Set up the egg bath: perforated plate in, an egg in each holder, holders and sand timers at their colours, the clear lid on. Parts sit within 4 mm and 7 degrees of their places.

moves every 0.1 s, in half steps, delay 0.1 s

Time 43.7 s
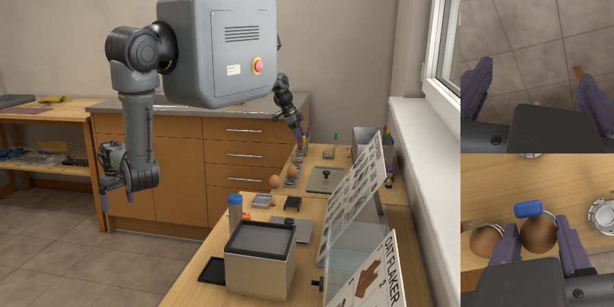C519 R580638694539591486466500406041e502547657 L389663584500600500568500573094e432600505

R500502500
R500512500
R501524502
R502530499
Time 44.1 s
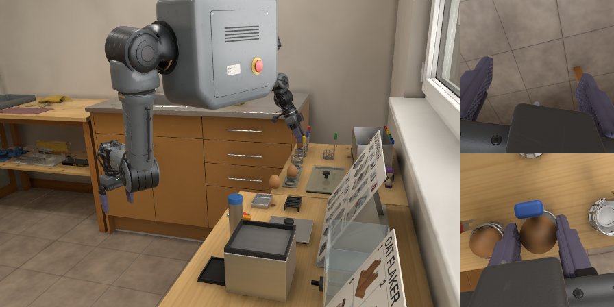C519 R580640694540591486466500406041e503548656 L389663584500600500568500573094e432600505

R502532499
R500526500
R498518501
R498508501
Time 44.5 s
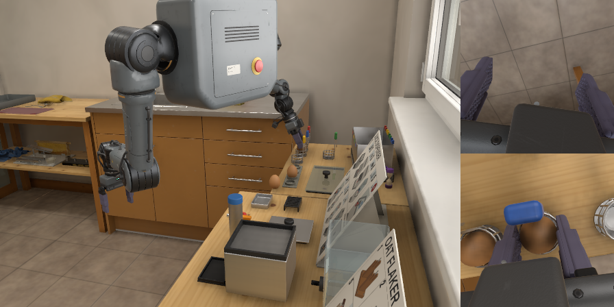C519 R580646694540591486466500406041e506551656 L389663584500600500568500573094e432600505

R500502500
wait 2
R500500500500500500510
R500500500500500500509
hold
